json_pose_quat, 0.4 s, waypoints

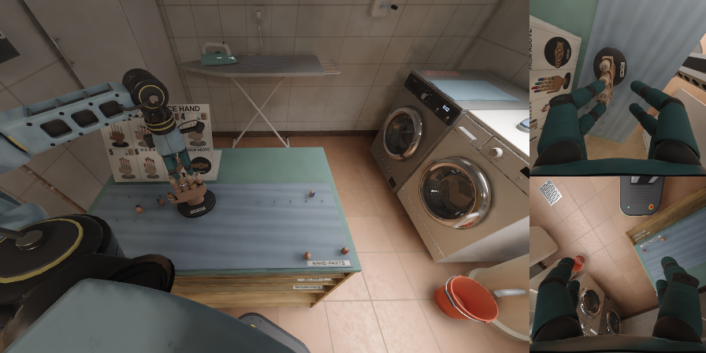R 333 -240 456, 0 0 -100, 0 100 0, 112, tips 19 -66 131, 19 66 131, -19 66 131, -19 -66 131. L 344 428 233, 1 0 -100, -61 -79 -1, 33, tips 19 25 131, 19 -24 131, -19 -25 132, -19 25 132. Base. Head 29 49. Camera 120 39 632, 58 31 -75, 48 -88 0
{"right": {"position": [0.333, -0.240, 0.456], "rotation": [0.001, 0.000, -1.000, 0.000], "gripper": 0.112, "thumb": [0.019, -0.066, 0.131], "index": [0.019, 0.066, 0.131], "middle": [-0.019, 0.066, 0.131], "ring": [-0.019, -0.066, 0.131]}, "left": {"position": [0.344, 0.428, 0.233], "rotation": [0.002, -0.946, 0.325, -0.004], "gripper": 0.033, "thumb": [0.019, 0.025, 0.131], "index": [0.019, -0.024, 0.131], "middle": [-0.019, -0.025, 0.132], "ring": [-0.019, 0.025, 0.132]}, "base": [0.000, 0.000, 0.000], "head": [0.499, 0.853]}

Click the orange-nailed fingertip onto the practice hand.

{"right": {"position": [0.334, -0.240, 0.456], "rotation": [0.001, 0.000, -1.000, -0.001]}, "left": {"position": [0.356, 0.306, 0.200], "rotation": [-0.003, -0.962, 0.273, -0.002], "gripper": 0.032, "thumb": [0.019, 0.024, 0.131], "middle": [-0.019, -0.025, 0.131], "ring": [-0.019, 0.024, 0.131]}}
